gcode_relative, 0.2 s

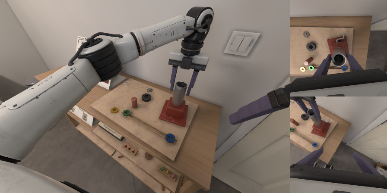R 399 -189 241, 38 7 -92, 17 -98 0, 128. L 568 20 164, 0 0 -100, -8 -100 0, 62. Base. Head 21 41. Camera 149 30 461, 71 27 -65, 35 -94 0

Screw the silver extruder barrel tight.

T2 G91 G1 X0.0 Y0.3 Z0.1 A-0.1 B0.0 C24.0 S61.8
